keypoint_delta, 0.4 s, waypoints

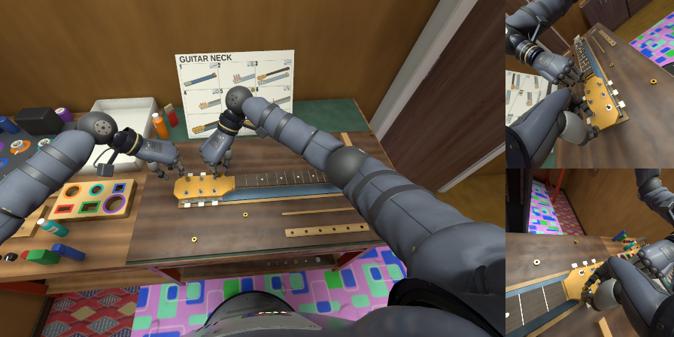R -96 543 380, 1 100 -1, -71 0 -71, 1, tips 16 35 124, 17 57 126, 7 45 63, -10 43 56, -22 42 51. L -236 531 359, -1 100 0, -98 -1 -20, 12, tips 15 -28 124, 15 -66 125, 6 -44 72, -10 -41 64, -22 -39 57. Base. Head -9 54. Camera 1493, 0 81 59, 100 0 0

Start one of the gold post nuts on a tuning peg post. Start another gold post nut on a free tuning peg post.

R472504503496499499502499505t501510497i501489496m500500501r500500500l501500500 L459494470511500479489500516t500500500i500500500m500500503r500500501l501500502 B500500500
